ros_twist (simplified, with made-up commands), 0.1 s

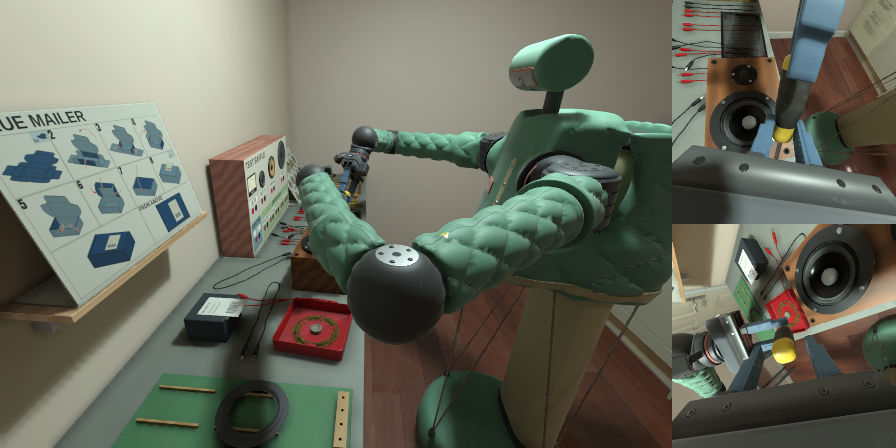R 601 -24 1126, 23 63 -74, -26 -69 -67, 58. L 617 26 1069, -25 -66 -71, -94 35 0, 26. Base. Camera 495 952 1443, 13 -91 -40, -99 -14 1

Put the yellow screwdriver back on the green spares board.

right_twist: {linear: {x: -0.031, y: -0.179, z: 0.104}, angular: {x: -0.09, y: 0.12, z: -0.23}}
right_gripper: {position: 0.058}
left_twist: {linear: {x: 0.001, y: 0.073, z: -0.010}, angular: {x: 0.06, y: -0.16, z: -0.25}}
left_gripper: {position: 0.000}
cmd_vel: {linear: {x: 0.000, y: 0.000}, angular: {z: 0.00}}
